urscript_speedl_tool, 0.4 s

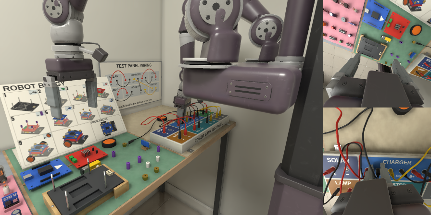R 96 297 827, -11 99 6, 48 0 87, 21. L -221 125 437, -1 100 0, 47 0 88, 94. Base. Camera 358, 0 27 96, 100 -1 0

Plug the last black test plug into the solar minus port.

speedl(in_tool([0.005, 0.000, -0.039, 0.00, 0.00, 0.00]), a=5) # right
rq_move(205) # right
speedl(in_tool([0.000, 0.000, 0.000, 0.00, 0.00, 0.00]), a=5) # left
rq_move(0) # left
set_base([0.000, 0.000, 0.000])
